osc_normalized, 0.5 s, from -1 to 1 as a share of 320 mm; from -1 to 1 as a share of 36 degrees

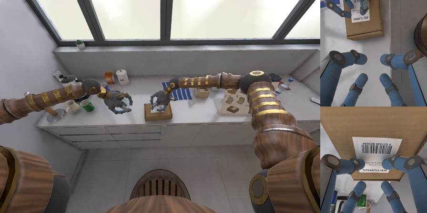R 683 42 102, -2 50 -87, -77 54 33, 55, tips 0 -38 179, 37 -1 179, 0 37 179, -37 0 179. L 589 241 212, 23 -38 -90, -75 -66 9, 44, tips 0 32 179, 32 0 179, 0 -32 179, -32 0 179. Base. Head 0 52. Camera 113 2 827, 62 0 -79, 0 -100 0

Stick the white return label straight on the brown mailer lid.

[-0.006, 0.098, 0.032, 0.000, 0.000, 0.000, 0.44, 0.000, 0.007, -0.001, -0.002, 0.003, -0.003, 0.000, 0.000, 0.000, 0.000, 0.000, 0.000, 0.000, 0.000, 0.000, 0.000, 0.000, 0.000, 0.55, 0.000, 0.000, 0.000, 0.000, 0.000, 0.000, 0.000, 0.000, 0.000, 0.000, 0.000, 0.000, 0.000, 0.000, 0.000, 0.000, 0.000]
